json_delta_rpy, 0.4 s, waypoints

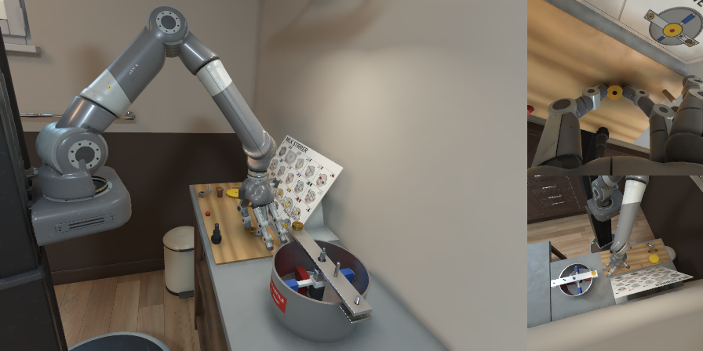R 511 -143 31, 0 0 -100, 9 -100 0, 24, tips 0 -25 175, 30 114 165, 0 22 177, -30 115 165. Camera 24 -788 525, 58 73 -36, 80 -59 9

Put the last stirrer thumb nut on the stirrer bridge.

{"arm": {"position": {"x": 0.0, "y": 0.0, "z": 2.0}, "rotation": {"roll": -0.1, "pitch": 0.0, "yaw": 0.0}, "grip": 0.06, "thumb": {"thumb_x": 0.0, "thumb_y": 8.8, "thumb_z": -2.9}, "index": {"index_x": 0.0, "index_y": -11.6, "index_z": 7.4}, "middle": {"middle_x": 0.0, "middle_y": -13.1, "middle_z": -4.0}, "ring": {"ring_x": 0.0, "ring_y": -12.9, "ring_z": 8.5}}}
